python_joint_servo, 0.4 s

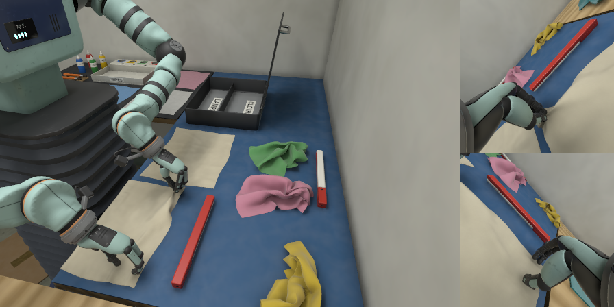R joints 5 52 -41 112 21 -60 76, 373 -272 19, 5 0 -100, 100 2 5, 31, tips 13 18 104, 18 62 105, 4 62 105. L joints 54 13 -90 89 42 -97 133, 386 -42 28, 3 0 -100, -100 -3 -3, 0, tips 12 -33 104, 18 -39 105, 6 -38 105. Torso joints 356. Base. Camera 662 -528 527, -21 79 -58, 97 25 0
right.servo_j([0.085, 0.906, -0.723, 1.949, 0.371, -1.056, 1.323])
right.gripper.move(0.031)
right.move_thumb(0.013, 0.018, 0.104)
right.move_index(0.018, 0.062, 0.105)
right.move_middle(0.004, 0.062, 0.105)
left.servo_j([0.951, 0.227, -1.568, 1.547, 0.741, -1.691, 2.314])
left.gripper.move(0.000)
left.move_thumb(0.012, -0.033, 0.104)
left.move_index(0.018, -0.039, 0.105)
left.move_middle(0.006, -0.038, 0.105)
torso.move(0.356)
base.move(0.000, 0.000, 0.000)

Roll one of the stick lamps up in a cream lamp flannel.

right.servo_j([0.080, 0.905, -0.726, 1.950, 0.374, -1.060, 1.323])
right.gripper.move(0.034)
right.move_thumb(0.013, 0.015, 0.105)
right.move_index(0.018, 0.063, 0.105)
right.move_middle(0.004, 0.063, 0.105)
left.move_thumb(0.015, -0.053, 0.095)
left.move_index(0.016, -0.026, 0.098)
left.move_middle(0.004, -0.032, 0.102)
